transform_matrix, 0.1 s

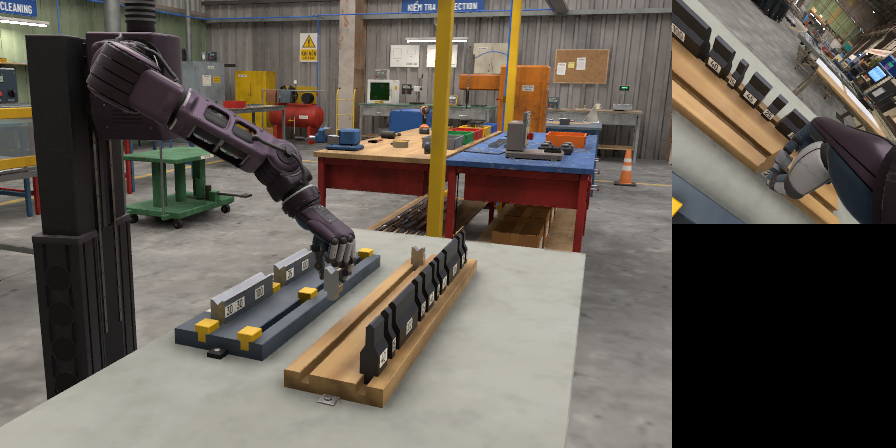R 522 -400 98, 0 0 -100, 96 -28 0, 12, tips 13 21 104, 13 54 105, 6 38 53, -8 35 47, -19 35 43. Base. Camera 626 -1378 404, -10 97 -22, 99 11 2
matrix: 0.284 0.959 -0.003 0.522 0.959 -0.284 -0.001 -0.400 -0.002 -0.003 -1.000 0.098; gripper: 0.012; thumb: 0.013 0.021 0.104; index: 0.013 0.054 0.105; middle: 0.006 0.038 0.053; ring: -0.008 0.035 0.047; little: -0.019 0.035 0.043
base: 0.000 0.000 0.000

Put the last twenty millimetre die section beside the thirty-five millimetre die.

matrix: 0.284 0.959 -0.012 0.486 0.959 -0.284 0.000 -0.364 -0.003 -0.012 -1.000 0.106; gripper: 0.000; thumb: 0.015 0.036 0.100; index: 0.015 0.039 0.100; ring: -0.008 0.036 0.046; little: -0.018 0.034 0.044
base: 0.000 0.000 0.001
